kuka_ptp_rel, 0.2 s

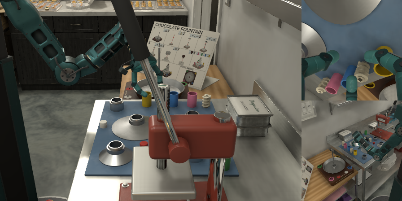R joints -39 21 108 -52 -104 -108, 491 193 969, 32 5 -95, -59 79 -16, 44, tips 0 -31 153, 26 15 153, -26 15 152. Torso joints 710. Base. Camera 916 -831 1458, -35 83 -43, 92 39 0

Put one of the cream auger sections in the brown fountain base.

PTP_REL {A1 -1.94, A2 3.51, A3 -4.84, A4 -2.17, A5 -2.29, A6 3.47}
GRIP(44.5)
